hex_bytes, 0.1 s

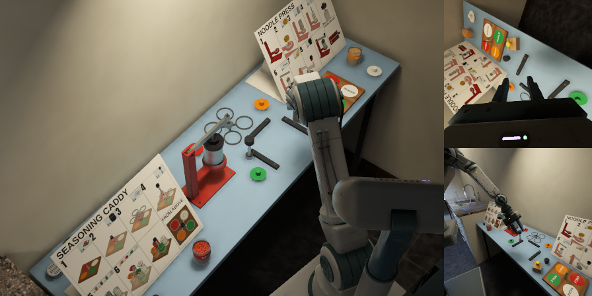R 224 1386 1253, 14 85 51, -12 53 -84, 39. Base. Camera 1586, -2 78 62, 100 3 0

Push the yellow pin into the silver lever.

8737C79007E18815E7A62800800800
